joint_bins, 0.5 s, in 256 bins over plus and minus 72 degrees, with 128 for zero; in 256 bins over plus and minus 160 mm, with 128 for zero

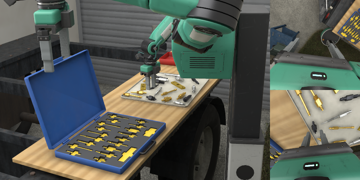R joints 82 93 -130 121 -118 50 -112, 294 -489 78, -1 0 -100, -50 -87 0, 34. L joints 24 111 -7 107 114 -101 13, 389 559 550, 0 0 -100, 0 -100 0, 110. Torso joints 863. Base. Camera 64 1437 827, 15 -92 -37, -99 -15 -4

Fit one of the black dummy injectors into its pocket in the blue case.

125 124 126 125 126 123 131 78 128 128 128 128 128 128 128 255 128 128 128 128
